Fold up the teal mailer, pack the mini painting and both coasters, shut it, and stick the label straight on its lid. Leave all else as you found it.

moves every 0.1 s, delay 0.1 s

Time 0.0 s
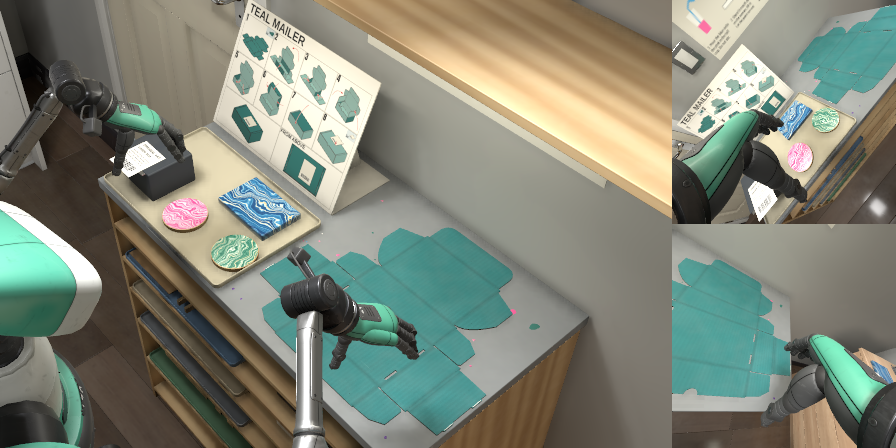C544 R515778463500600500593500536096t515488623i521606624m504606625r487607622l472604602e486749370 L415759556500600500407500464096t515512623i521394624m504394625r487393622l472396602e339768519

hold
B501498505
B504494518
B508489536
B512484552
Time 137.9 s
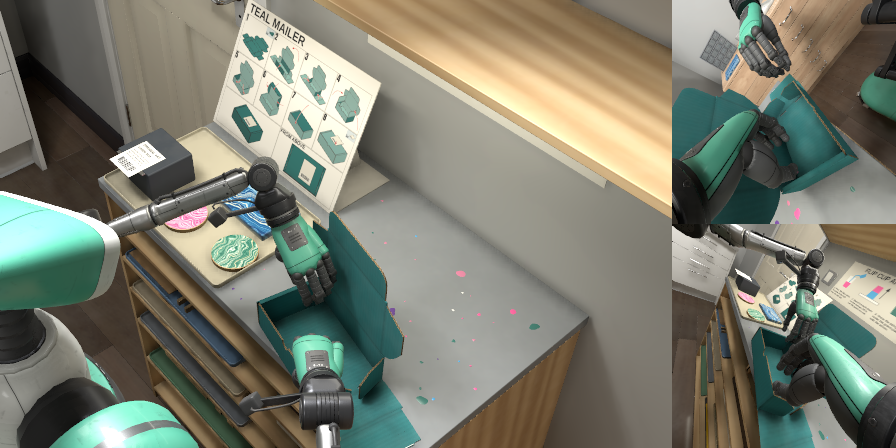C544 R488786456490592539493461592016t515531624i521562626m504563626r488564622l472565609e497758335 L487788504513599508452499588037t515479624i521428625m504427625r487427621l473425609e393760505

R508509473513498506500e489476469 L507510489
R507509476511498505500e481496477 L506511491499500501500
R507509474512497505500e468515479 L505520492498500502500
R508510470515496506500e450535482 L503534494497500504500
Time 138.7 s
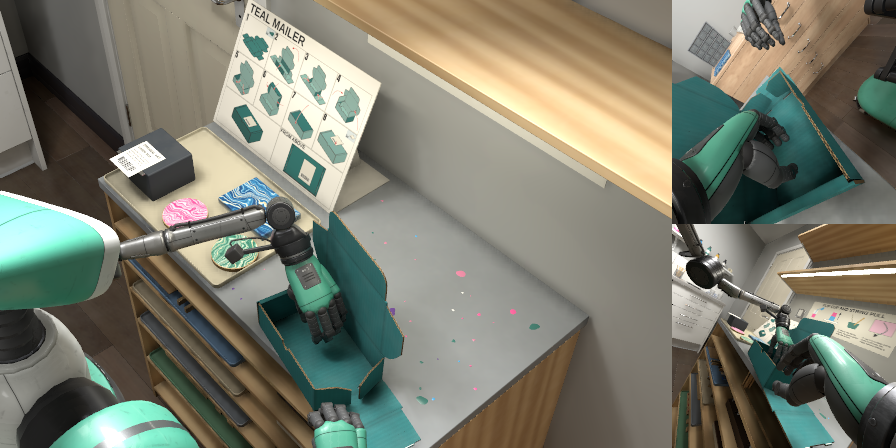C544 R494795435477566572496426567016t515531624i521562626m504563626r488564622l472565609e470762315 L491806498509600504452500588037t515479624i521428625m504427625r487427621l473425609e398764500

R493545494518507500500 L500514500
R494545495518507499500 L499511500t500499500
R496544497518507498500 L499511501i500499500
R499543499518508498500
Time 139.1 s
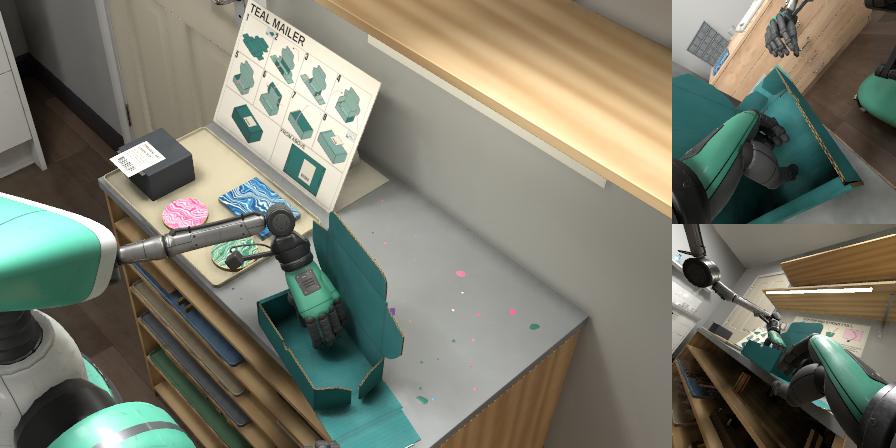C544 R492812432486544589501411545016t515531624i521562626m504563626r488564622l472565609e449778325 L491808498509599505452500588037t515480624i521429625m504427625r487427621l473425609e398765499

R503541502517508497500e490523550
R509539506517509496500e503521556
R509529508513507497500e510514548 Lt501493499i500502500m500501500
R506514506506504498500 Lt501487498i500506500m500503500
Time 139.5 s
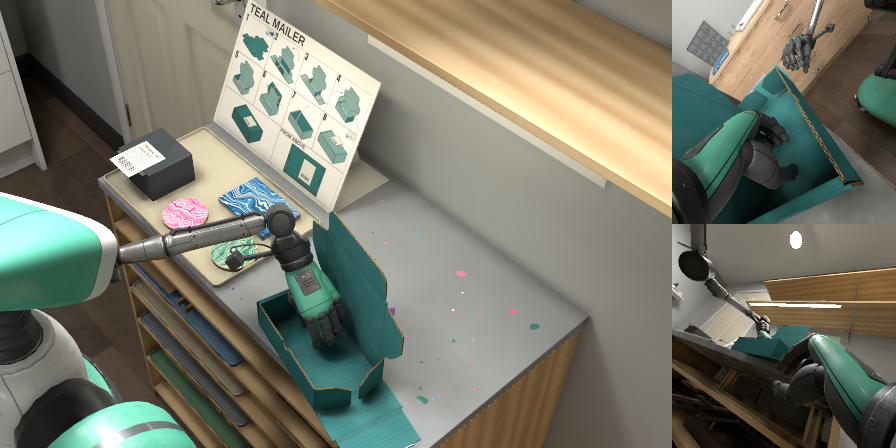C544 R494827433500520598501402520016t515531624i521562626m504562626r488564622l472565609e444788346 L491808498509599505452500588037t515480624i521428625m504427625r487427621l473425609e398765499

Lt501483497i500508499m500504499
hold
Lt501495499i500504500
Lt499513502i500495501m500497501
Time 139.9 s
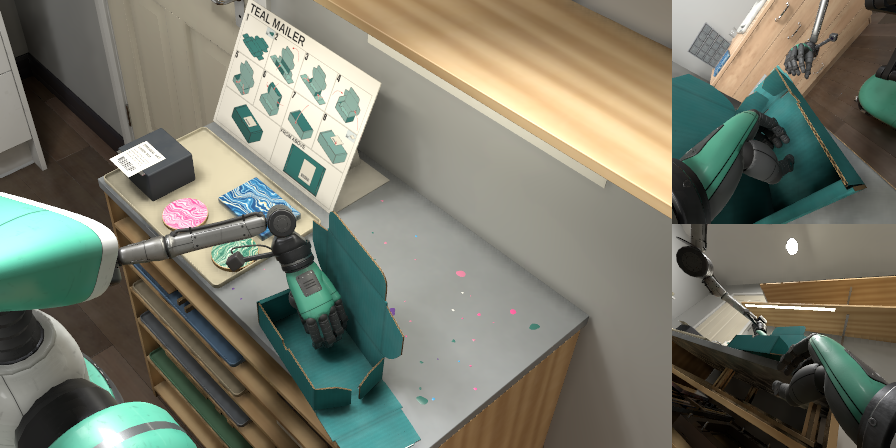C544 R495829434502518598500402518016t515531624i521562626m504563626r488564622l472565609e446790352 L492809497509599503452502588018t516465622i521432624m504431624r487427621l473425609e398765499

Li501494502
R501500503 Lt499512502i501493502
Lt500511503
Lt500510502i501494501
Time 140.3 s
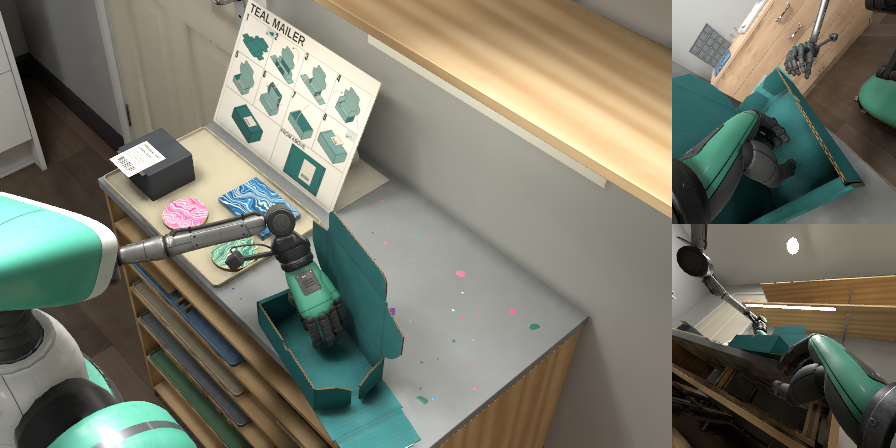C544 R494829434502518598500402518016t515531624i521562626m504563626r488564622l472565609e446790352 L491809498510599503452502588029t515473623i521430625m504428625r487427621l473425609e398765499

Lt500511502i500493501
Lt500512502
R502501502 Lt500513502i500492502
R510500506 Lt500514502
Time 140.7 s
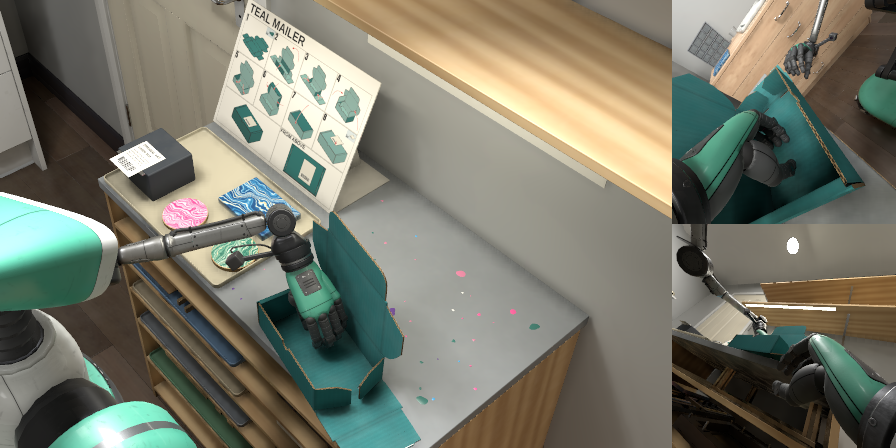C544 R495829434502518598500402518016t515531624i521562626m504563626r488564622l472565609e446790352 L491808498509599504452501588029t515473623i521430625m504428625r487427621l473425609e398765499

R518499512 Lt500515502i501491502
R524499515 Lt500514501
R523497514 Lt501514501i501490501
R517490509499499501500 Lt500514501
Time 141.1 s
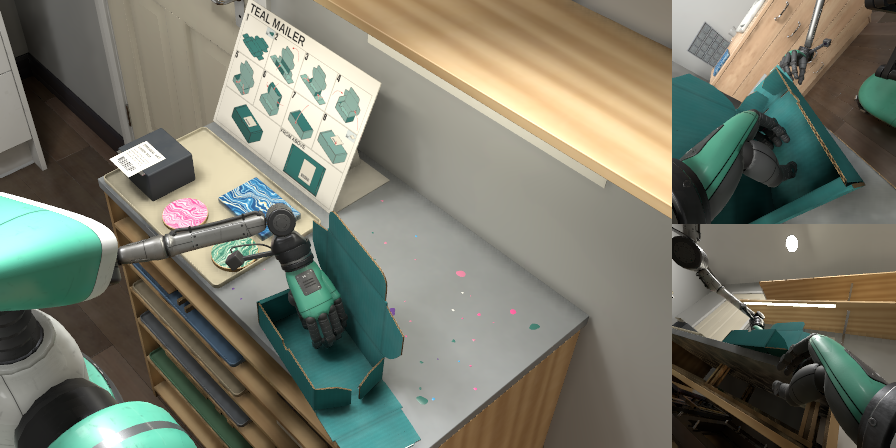C544 R501829439501518598500402518016t515531624i521562626m504562626r488564622l472565609e451790356 L491808498509599504452501588033t515478624i521430625m504428625r487427621l473425609e398765499

R509482503497499500500
R504477500497498500500 Lt500512501i500490501
R503475499497498500500t500498500i500502500m500503500r500502500l501502500 Li500489501
R504475503496498499500t500492500i500508500m500510500r500507500l501508500e497497482 Lt501512501
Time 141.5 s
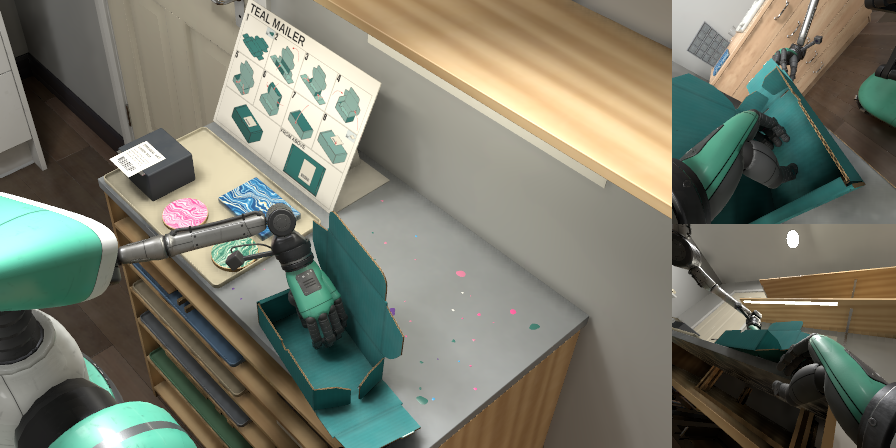C544 R505821440499521598499402521016t515531624i521562626m504562625r488564622l472565609e452790354 L491808498509599504452501588036t515480624i521429625m504428625r487427621l473425609e398765499

R505475506495497497500t500487500i500513500m500514499r500511500l500512500e502496483
R506475511495496495500m500517499r500511500l500511500e507497487
R507476514494496494500t500493500i500507500m500515499e510497491 Lt501510501
R508476516494498493500i500506500m500513500e511497493
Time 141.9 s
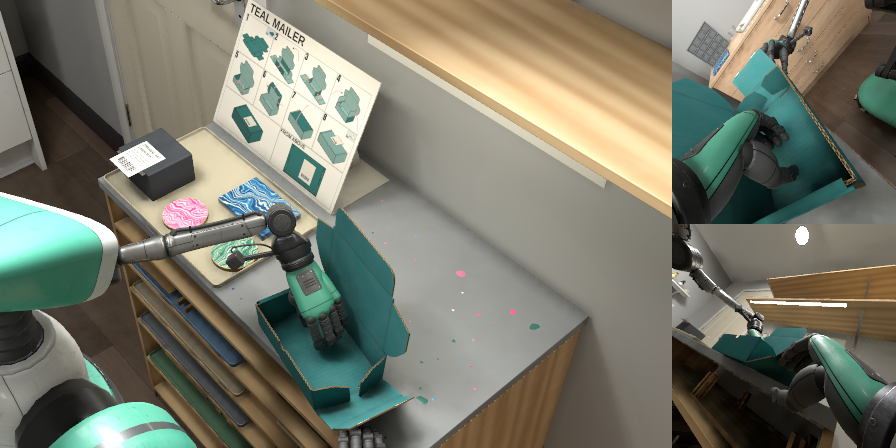C544 R507812442496528596494404528037t515519624i521570625m504574624r488575622l472577609e452788348 L491808498509599504452501588041t515483625i521426625m504428625r487427621l473425609e398765499

R509475517494499493500i500510501m500509500 Lt501505501i501492501
R509476517493500493500i500513502 Lt501501500i501493501
R509477518492501492500i501514502m500498501 Lt502497500
R508479518491503491500i501511501m500493501 Lt502495500i501496501
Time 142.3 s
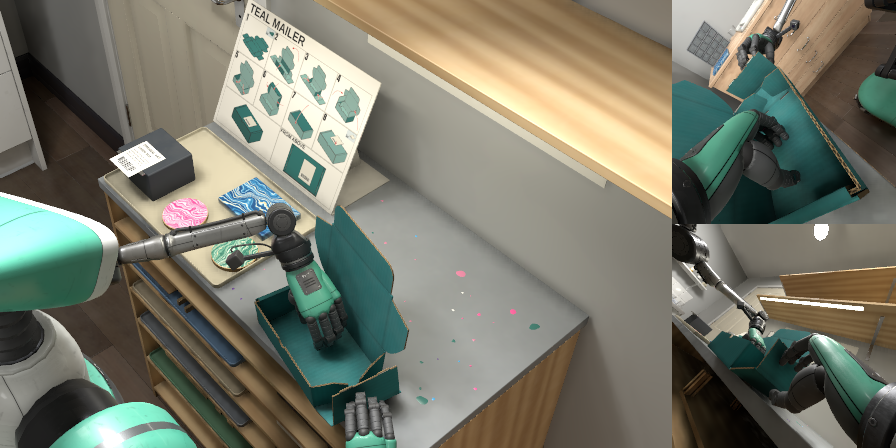C544 R510802448498537593484408536047t515518624i520575625m504585624r488577622l473579609e457787345 L491808498509599505452500588048t514489625i521424626m504428625r487427621l473425609e398765499

R506480519490504489500m500492501 Lt502493500i501497501
R504481519489505488500 Lt502492500i501498501
R503483518489505489500i500501500 Lt503490499
R502489511493503493500i500495500m500499500 Lt503489499i501500500
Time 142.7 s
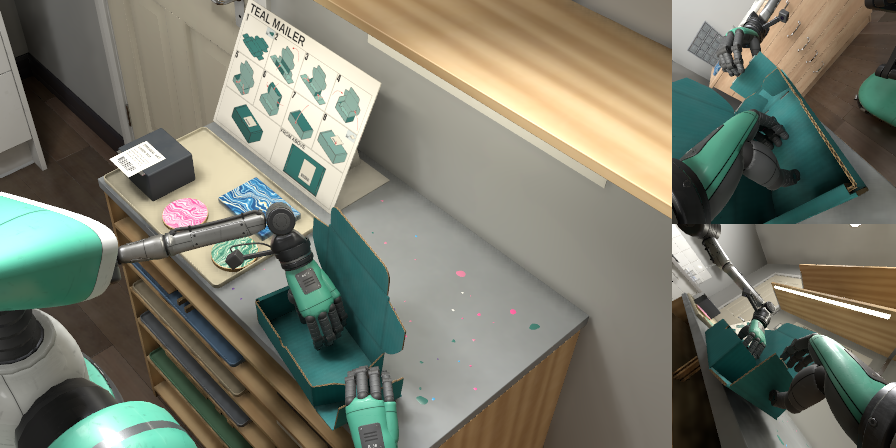C544 R513795455510550586472418550049t515516624i521583626m504577625r488577622l473579609e461785342 L491808498509599504452501588047t514488625i521423626m504428625r487427621l473425609e398765499

Ri500493500 Lt503487499i501501500
R501500502t500503500 Lt503488499i501502500
Lt502487499
R501501501499500500500t500501500i500497500m500497500r500497500l500498500 Lt502487499i500504500
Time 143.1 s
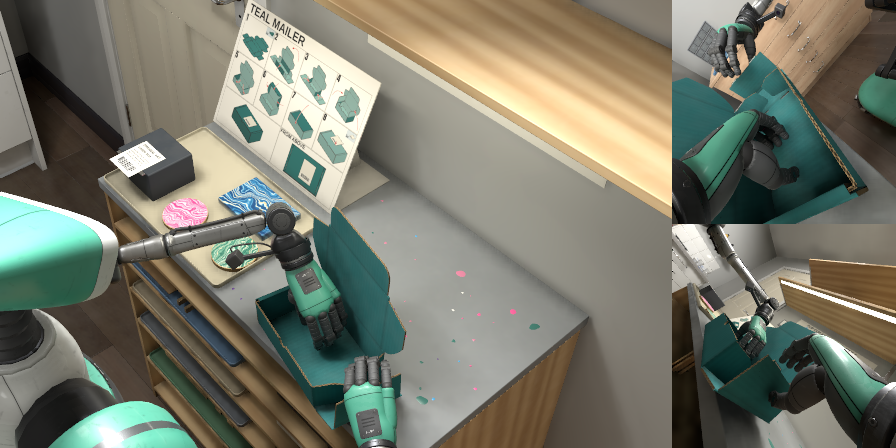C544 R513793457513553584470422554046t515515625i521577626m504576625r488577622l473579609e464783340 L491808498509599504452501588042t515483625i521423626m504428625r487427621l473425609e398765499

R500502500494498499500i500494500m500495500r500495500l500496500 Lt502488499
R500504500488496498500i500494500l500496500e525484486 Li500505500
R500505500485495497500i500495500m500495500r500495500l500495500e532479485 Lt503489498i500506499
R501505500485496497500t502507499i500497499m500500499r500495500l500494500
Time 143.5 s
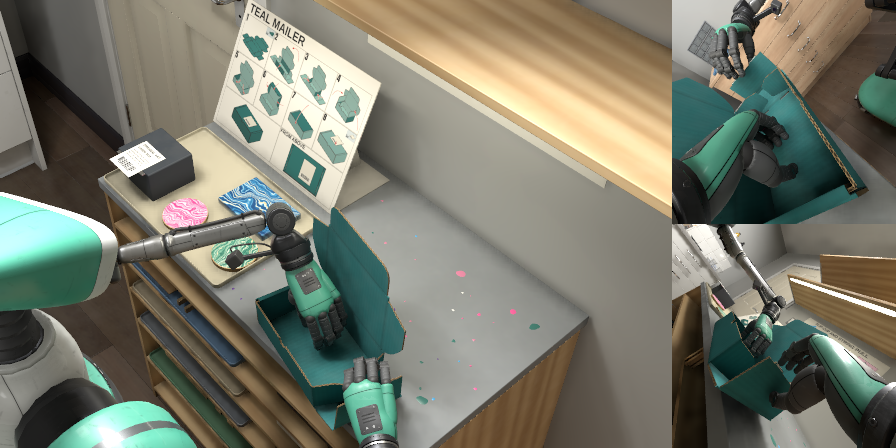C544 R513794456512561578466429561041t514515625i521571626m504572625r488572622l473575609e469780338 L491808498509599504452501588037t515478625i521424626m504428625r487427621l473425609e398765499

R500505500485496498500t502509499i500497499 Li500507499
R499505500484495498500t502510499i500496499m500499500r500495500l500495500 Lt502495499
R499505500484495498500 Lt501498500i501506500
R500505500484496498500l500497500 Lt501499500
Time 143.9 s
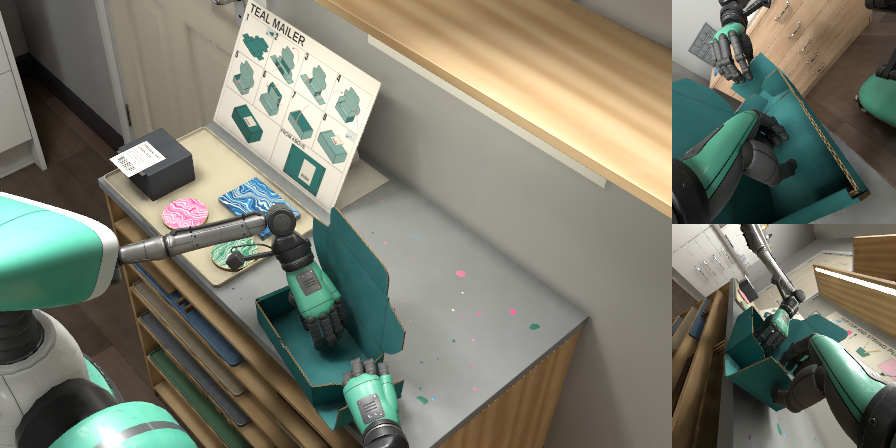C544 R513797455510576564459445573031t514522624i521567625m504571625r488566622l472568609e482772334 L491808498510599504452501588031t516473623i521426625m504428625r487427621l473425609e398765499

R500506501484496499500t501505500i500497500m500497500r500497500l500497500 Lt501500500i501507500
R500506502484497499500t501506500i500497500 Lt501501501
R499507502484497499500t501507499i499496500m500497500r500497500l500497500 Lt500502501
R499507502484497499500t500499501i500505501m500501501r500506500l500506500 Lt500503501
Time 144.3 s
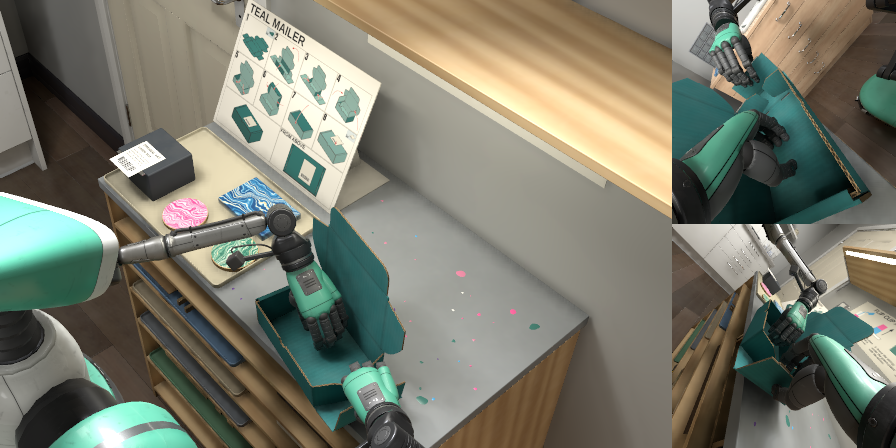C544 R512799454509589546454463581024t515527624i521563625m504568625r488563622l472565609e491765336 L492808498510599503452502588031t516474624i521427626m504428625r487427621l473425609e398765499

R499508503484498499500t500497501 Lt500504501i500506499
R499507504485499498500t500495501i500507500m500503500r500507500l500507500 Lt500505501
R499506504488499498500t501491500i500509500m500507500r500509500l500509500 Lt499505501
R499504505493499498500t501485500i500513500m500512500r500513500l500513500 Lt499506501
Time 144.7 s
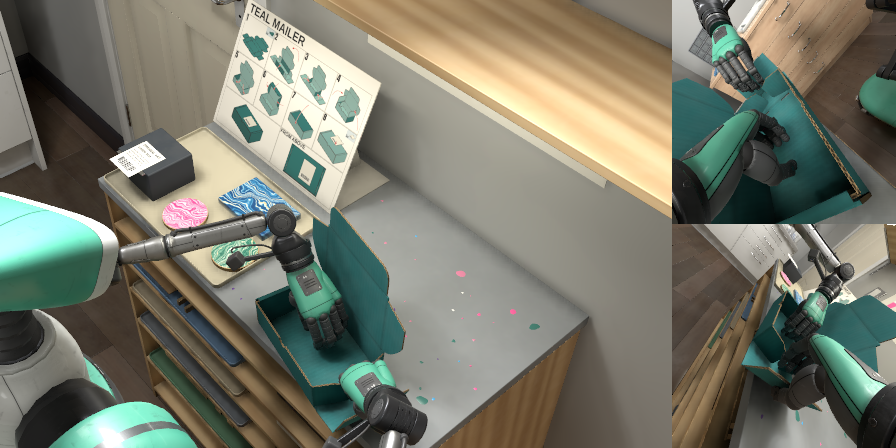C544 R512803454511596526451482586031t515523625i521569625m504569625r488570622l472572609e496763342 L492808497510599504452501588031t516474624i521428625m504428625r487427621l473425609e398765499

R498502505497500499500t501482499i500513500m500513500r500513500l501510500 Lt500507501
R498500505t500485499l501506500 Lt499508501
R498500504499500500500l500504500 Lt499509501
R499500505t500496499 Lt499510501
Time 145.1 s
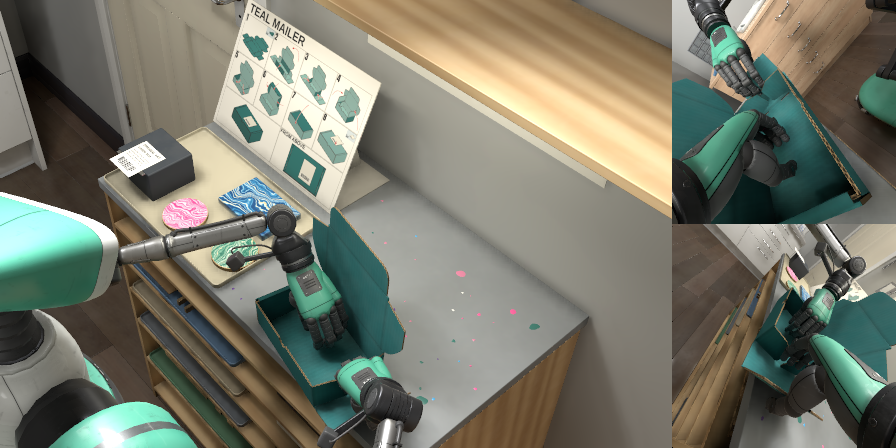C544 R511803455512597522451487586063t515504624i521583625m504583625r488583622l473584610e498763346 L492808497509599504452501588031t516475624i521429625m504428625r487427621l473425609e398765499

R499500505t500501500i500499500m500499500r500499500l500500499 Lt499510501i501503500
R499500505t500515501i500493500m500496500r500494500l500494500 Lt499511501
R498500505499500500500t501527499i500488499m500493499
R498501505t502533496i500485498m500492498 Lt499512501i500502500
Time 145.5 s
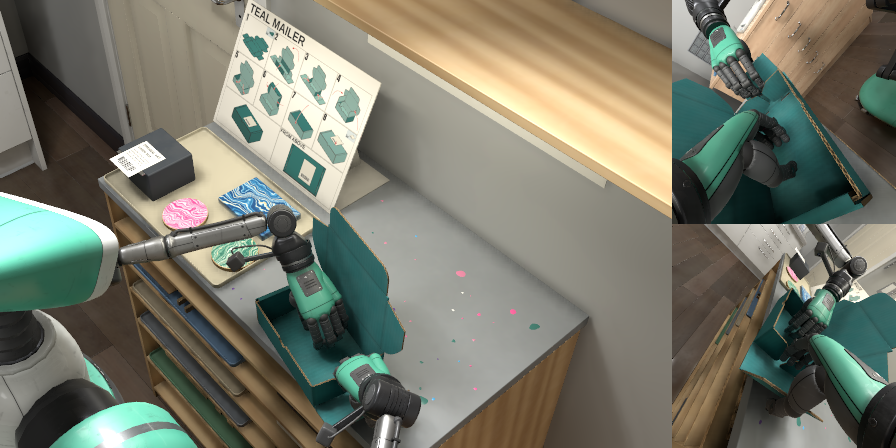C544 R510803456512597521451487586056t515509624i521579625m504581625r488580622l473582609e498764347 L492808497510599504452501588032t515476624i521430625m504428625r487427621l473425609e398765499

R498500506498500499500t501516498i500494499m500497499 Li500501500
R498499507497500499500t501510498i500493499m500493499r500495500l500494500
R497498508495500497500t500502500i500497500m500494500r500489500l500489500 Lt499509502i500497501
R496497509493500496500t500500501i500498501m500494501l500489500 Li501496501
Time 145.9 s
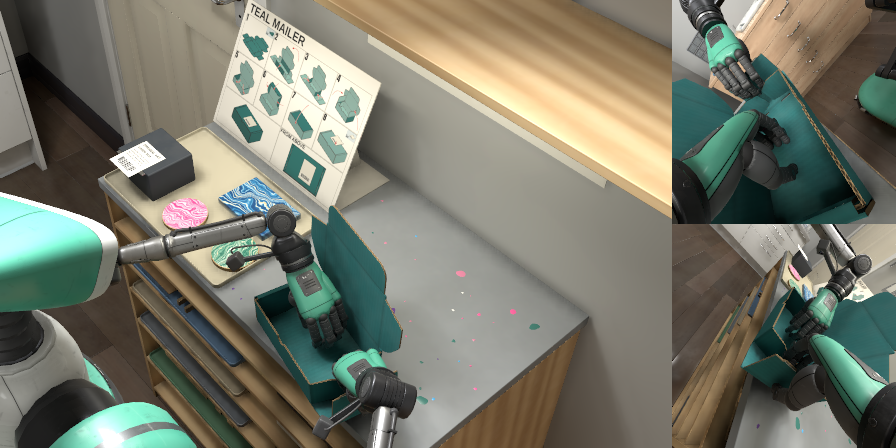C544 R510803458513598518451491587029t516527623i521567624m504573624r488575622l472577610e498764349 L491808498509599505452500588034t515480624i521433625m504428625r487427621l473425609e398765499

R495496511492500496500t500498501i500502501m500498501r500493500 Li501495501
R496495511493500496500t500498500i500503501m500500501 Lt500509501i501494501
R496493510497500497500t500499499 Lt500509501i500494501
R497490508503500499500t499500499i500502500m500501500 L498511503i500494501
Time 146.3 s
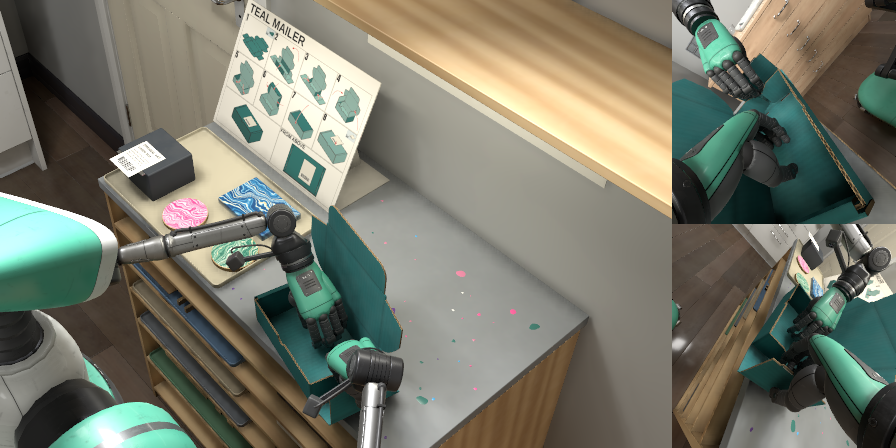C544 R508801460519598508451502587034t516520624i521568625m504569625r488566622l472568610e500763355 L491808498509599505452500588034t515479625i521431625m504428625r487427621l473425609e398765499

R497488507508500501500t499501500i500502500 Li500493501
R498488506511500503500m500501500 Li500493501
R499488505513500504500t500501500i500504500m500503500r500504500l500504500 Li500492501
R500490503515501504500t500498500i500507501m500507501r500510500l500510500
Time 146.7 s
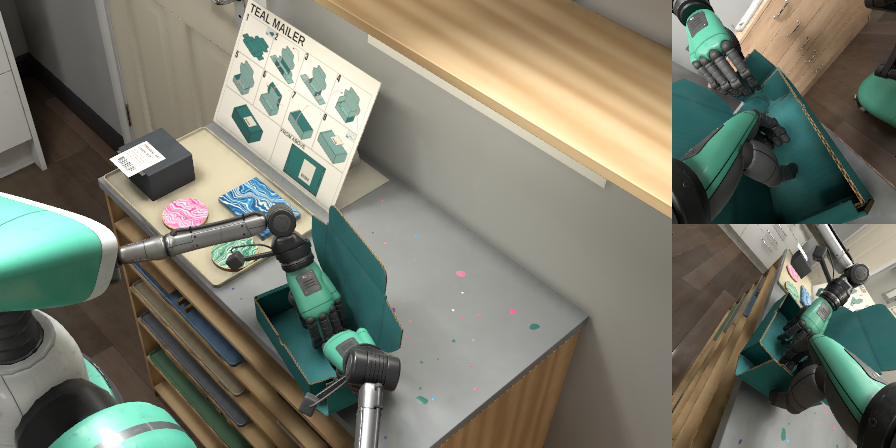C544 R506796463517597520451491587038t515517624i521570625m504571625r488566622l472568610e500764354 L491808498509599505452500588034t515479625i521430625m504428625r487427621l473425609e398765499

R501491502516501504500t500497500i500510500m500509500r500512500l500513500 Li500492501
R501492502515501503500t500497500i500508500m500507500r500511500l500511499
R501495502509500502500
R501499502504500501500
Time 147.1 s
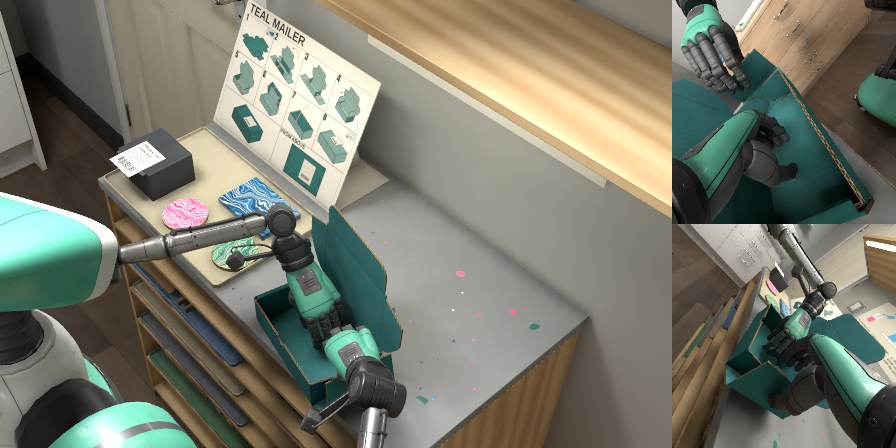C544 R506792464513591539453471583053t515512624i521580625m504579625r488579622l472581609e497765347 L491808498509599505452500588036t515479625i521428625m504428625r487427621l473425609e398765499

Rl500501500 Lt500510500
Rt500503500
hold
Rt499504500
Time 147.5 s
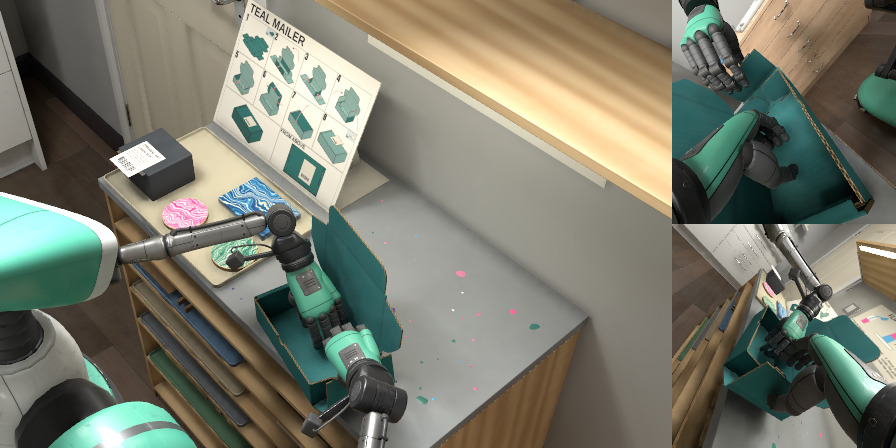C544 R506791464512590541453469583054t515511624i521580625m504580625r488581622l472583609e496765346 L491808498509599504452500588038t515481624i521427625m504428625r487427621l473425609e398765499

R500499503505501502500
R499497503511502503500t499504500 Lt501507501
R499496503515502504500
R499496504516502504500t500504500 Lt501506501
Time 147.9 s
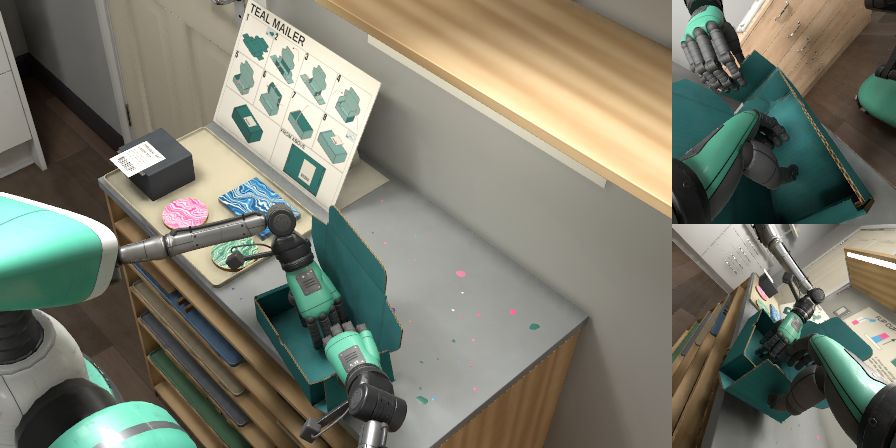C544 R506790465511586549455460580053t515512624i521581625m504580625r488581622l472583609e494766344 L491808498509599504452501588038t515481624i521427625m504428625r487427621l473425609e398765499

R499496504516502504500
R499496504515503503500t500502500i500497500m500498500r500497500l500496500 Lt501505501
R499497506515504503500t500505499m500499500r500494500l500494500
R499498507515504503500t501508499i500496500m500498500r500496500l500496500 Lt501505501
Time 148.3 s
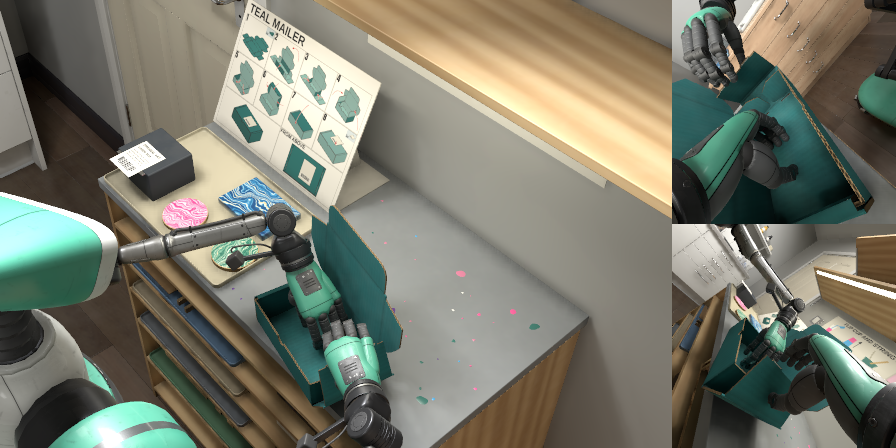C544 R505788466509574567460441571051t515513625i521579625m504579625r488579622l472581609e487771340 L491808498509599504452501588038t515481624i521427625m504428625r487427621l473425609e398765499

R498499508515504503500t501510499i500496500m500498500 Lt501505501
R498498509515505503500t501510499i500496500m500497500 Lt501504501
R498499509514505503500t501509499i500495500m500496500
R498499510514504503500t500496501i500501500m500499500
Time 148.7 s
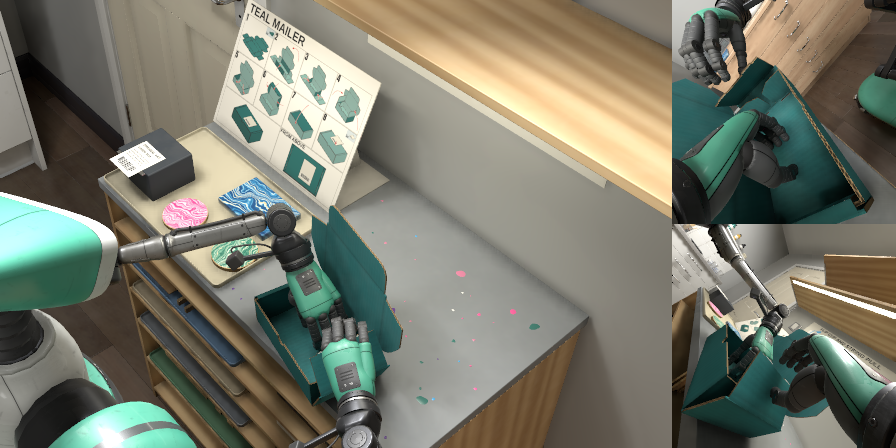C544 R504786470511559580468426559038t515522623i521574625m504577625r488576622l472578609e476779342 L491808498509599505452500588038t515480625i521427625m504428625r487427621l473425609e398765499

R497500513512503503500t500493501 Lt501504501
R496502515510502504500t500491501 Li500495501
R499505510507500504500t500493501 Li500496501
R503507503504500503500 Lt501504500
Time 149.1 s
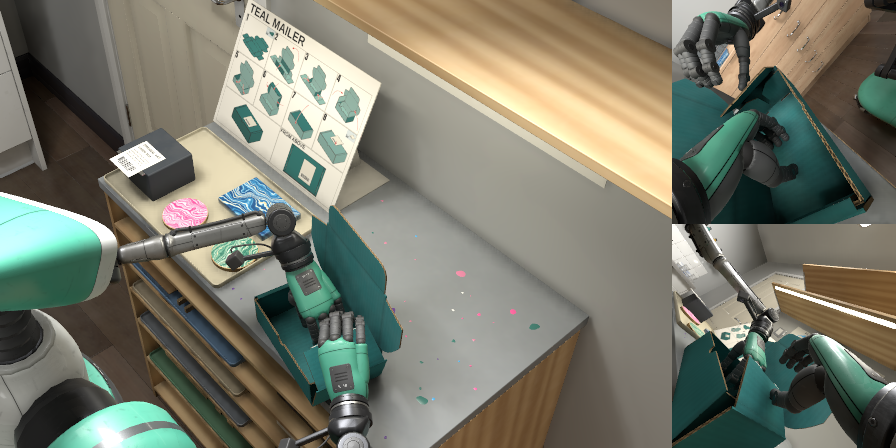C544 R502785474512546588474416547043t515518624i521576625m504576625r488576622l472578609e464786350 L491808498509599505452500588037t515480625i521427626m504428625r487427621l473425609e398765499

R507508496502500501500e497501501
R509508492501500501500t501496500 Lt501503500
R509511492499500500500
R507514496497500499500
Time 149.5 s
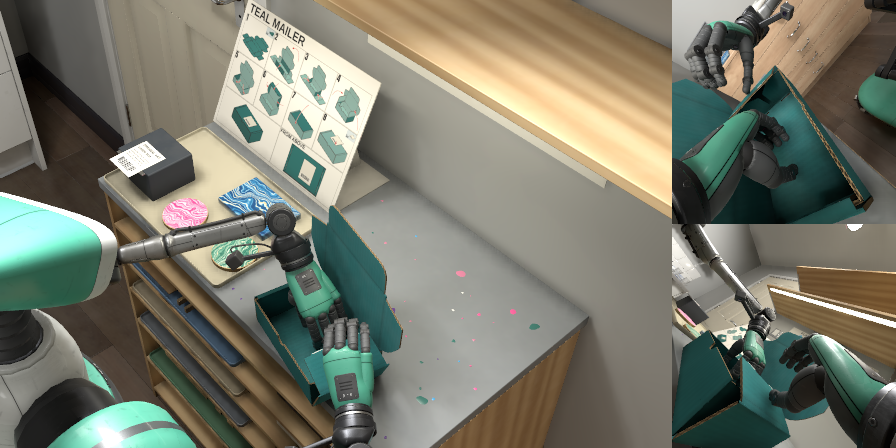C544 R505787472510543590475414544044t515517624i521576625m504576625r488576622l472578609e461787351 L491808498509599504452501588038t515480624i521427626m504428625r487427621l473425609e398765499

R505515499496500498500 Li501496500
R504514501494500497500 Li501497500
R502512503491500496500 Lt502502500
R501510506489500494500t500487502 Lt502502501
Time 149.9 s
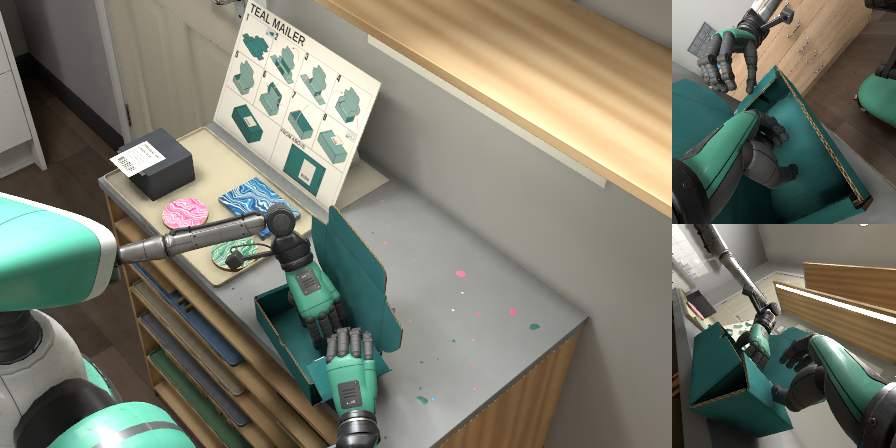C544 R506792470512548587472418549035t515526623i521576625m504576625r488576622l472578609e462787350 L491808498509599505452500588038t515480624i521426625m504428625r487427621l473425609e398765499

R501510508488500494500t500483502
R501510508488500494500t501480503 Lt502501501
R501510507t502477503
R502509506496500499500t502474503 Lt503500500i500498501
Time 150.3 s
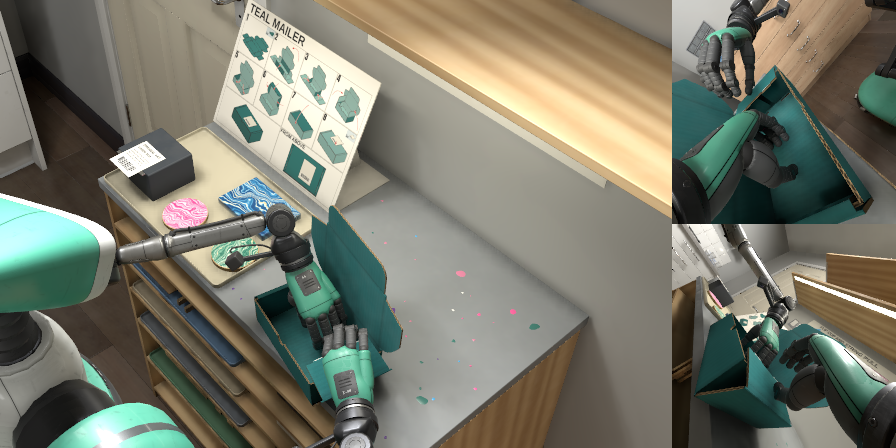C544 R505793471517559579465429561032t514529622i521576625m504576625r488576622l472578609e471783346 L491808498509599505452500588038t514480625i521426625m504428625r487427621l473425609e398765499

Rt503472502
R503510505t504470502
R503509504t504468502 Li501499501
R502502505500499501500t504467501
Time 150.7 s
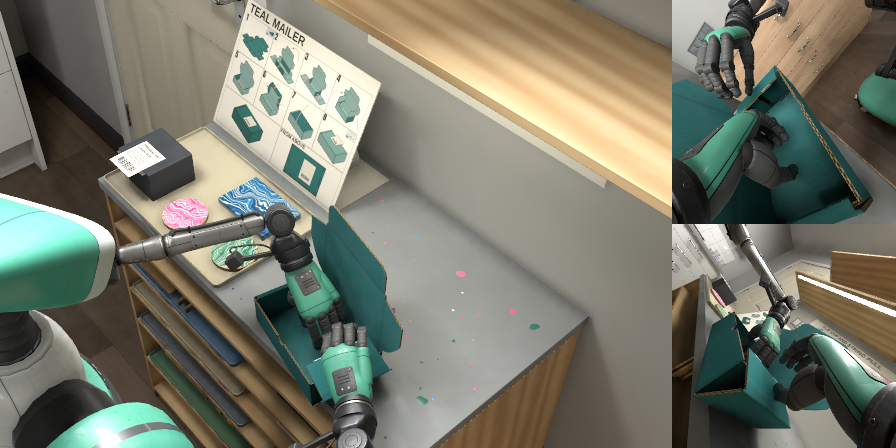C544 R505792472517560578465430562034t514527623i521576625m504576625r488576622l472578609e473781345 L491808498510599505452501588038t514480624i521427625m504428625r487427621l473425609e398765499

R501495506501499501500t505465500e505499501 Lt503499501
R503490502502500502500t505467499
R506488496503500502500t504472498 Lt503499500
R509490488504500502500t504482498
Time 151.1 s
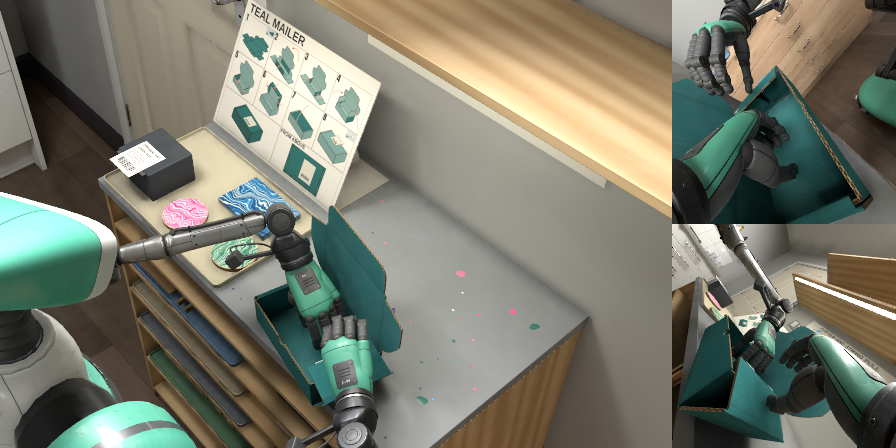C544 R506788472517559579466428561058t516503625i521576625m504576625r488576622l472578609e475781345 L491808498509599504452501588037t515479625i522426626m504428625r487427621l473425609e398765499

R511492484504500503500t503497499 Lt503499500i500501500
R513496479504501503500t502507501
R514499477504501502500t500513501 Li499500500
R514504477505501502500t499516501
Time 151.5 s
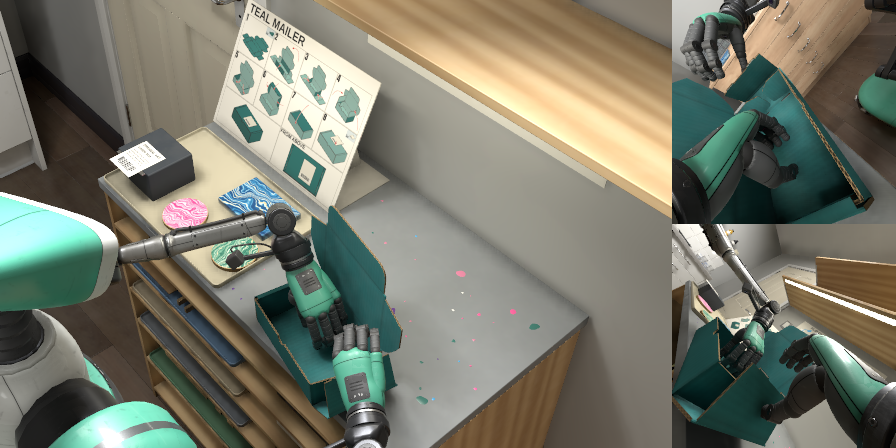C544 R510785465515555582468424557064t518497624i521576625m504576625r488576622l472578609e472781341 L491808498509599504452501588038t515480624i522427626m504428625r487427621l473425609e398765499

R514508479505501502500t498516500 Li499501500
R511515483505501502500t498513500 L498511501500499501500t503498500
R508520488505501502500t498508500
R504522496505501502500e486507509 Lt503497500
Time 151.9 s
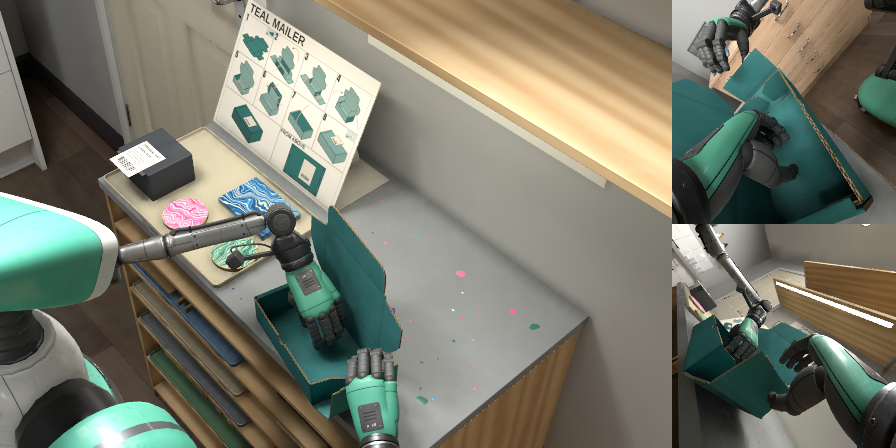C544 R514789456515549586471419551046t516515624i521576625m504576625r488576622l472578609e465783340 L491808498509599504452501588038t514480624i521427626m504428625r487427621l473425609e398765499

R500521503504501501500
R498520507503501501500 Li500502500
R496518509502501501500 Lt504497500
R498512507
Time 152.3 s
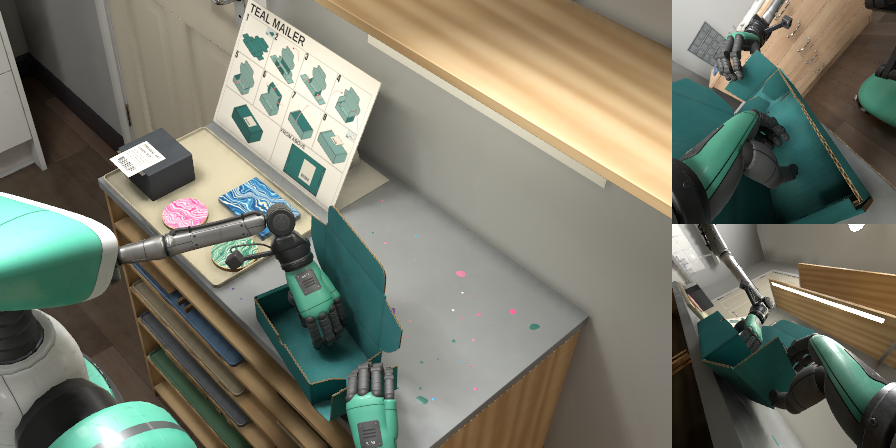C544 R514797457516544588473416547044t515517624i521576625m504576625r488577622l472578609e459786345 L491808498509599504452501588037t514480624i521427626m504428625r487427621l473425609e398765499

hold
Rt500501500 Lt504496500
hold
Li499503499
R501500501
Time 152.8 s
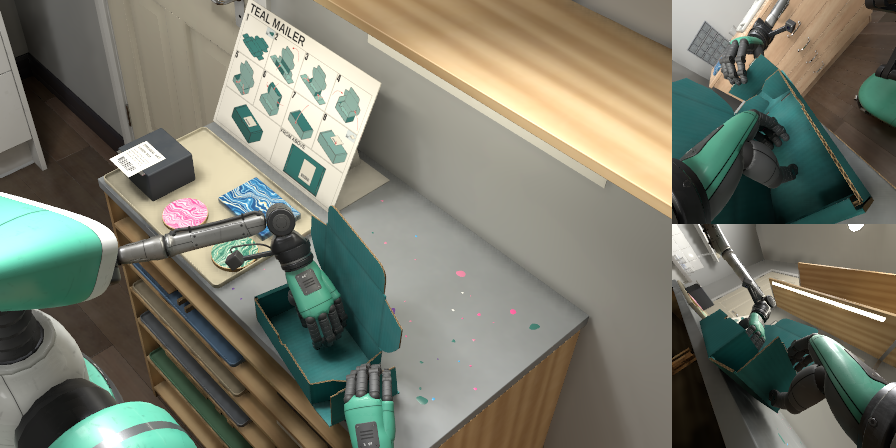C544 R514798458516544589473416546044t515517624i521576625m504576625r488577622l472578609e458787347 L491808498509599504452501588037t514480624i521427626m504428625r487427621l473425609e398765499

R500493500502501501500
R500486499503502501500 L499511501t504496500i500502500
R500482498504502501500 Lt504496500
R501482497505502502500
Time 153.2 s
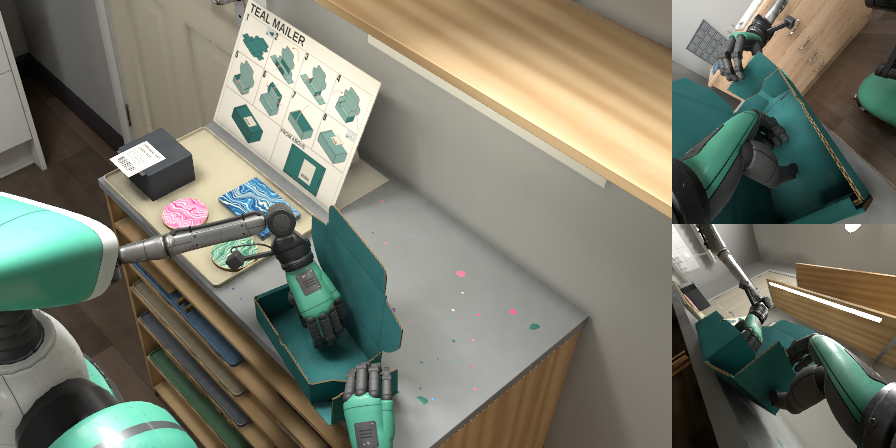C544 R513796458517542589475414545044t515517624i521576625m504576625r488577622l472578609e457787346 L491808498509599505452500587036t515479624i520428625m504428625r487427621l473425609e398765499

R503489492506503502500t500502500
R506497487507503502500 Li500501500
R508503483507504502500t500501500e488502500 Li500501501
R508506483507504502500 Li500500501
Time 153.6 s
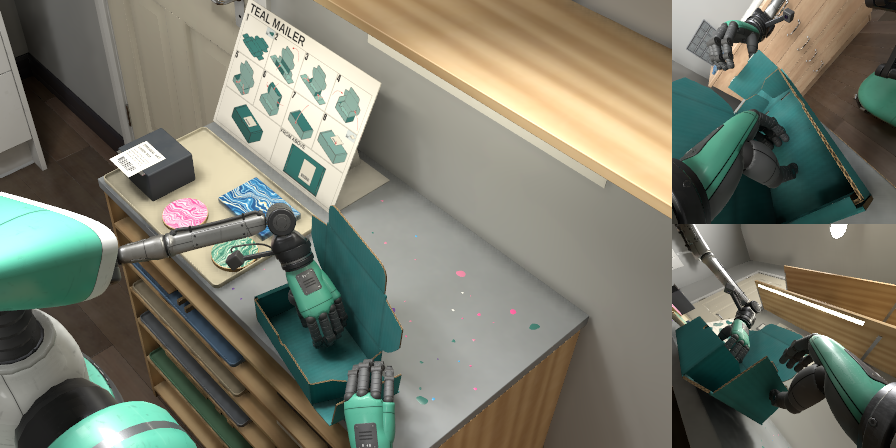C544 R514790454519535592478410539043t515518624i521576625m504576625r488576622l472578609e453788346 L491808498509599505452500588035t515479624i521428625m504428625r487427621l473425609e398765499

R505512488506503502500t500499500
R502518495504502501500
R500523500503502501500 Li501499500
R500522501502502501500
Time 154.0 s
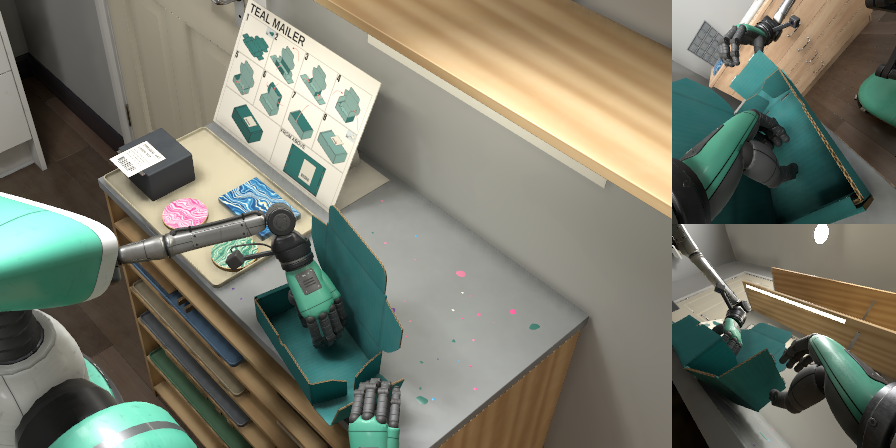C544 R516794449522528593482407532043t515518624i521576625m504576625r488576622l472578609e448789348 L491808498509599505452500588035t515479624i521429625m504428625r487427621l473425609e398765499

R500514501
R500506502500501500500
Li500499500
Li500499501
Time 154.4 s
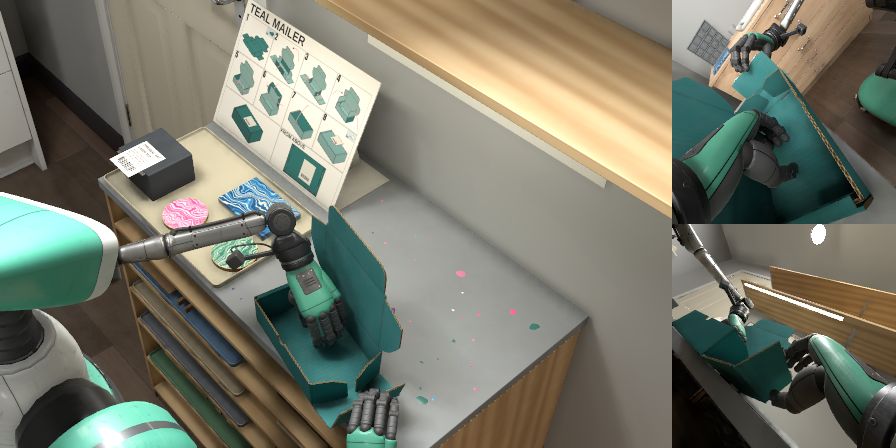C544 R516800449524526594483406530044t515517624i521576625m504577625r488576622l472578609e446790351 L491808498509599505452500587035t516479624i521428625m504428625r487427621l473425609e398765499

hold
Li500499501
R501501500m500499500 Lt502497500i500498501
R502502500
Rm500498500
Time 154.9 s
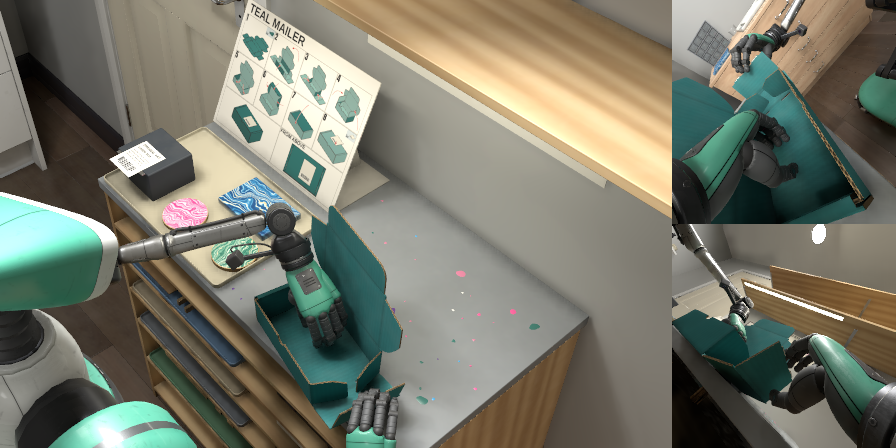C544 R516800449525526593483406530044t515517624i521576625m504577625r488576622l472578609e446790351 L491808498509599504452501588035t516479624i521429626m504428625r487427621l473425609e398765499

Li500497500
hold
hold
R499494503494497499500t500494500i500506500m500505500r500506500l501505500
R498486505489495497500t500489500i500512500m500513500r500512500l500512500
